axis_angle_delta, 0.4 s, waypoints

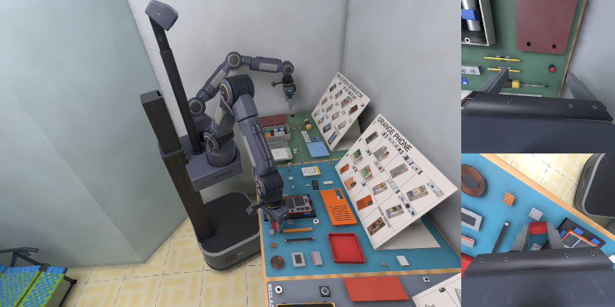R 98 -603 31, 0 0 -100, -19 98 0, 33. L 616 73 123, 0 0 -100, 42 91 0, 110. Base. Camera -136 -1088 766, 21 79 -57, 91 -37 -19

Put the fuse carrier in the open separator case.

right position: 0.6 0.4 9.2; rotation: -0.19 0.98 0.06 0.1; gripper: 0.1
left position: 0.0 0.0 0.0; rotation: -0.99 -0.10 0.01 0.1
base: 0.0 0.0 0.0
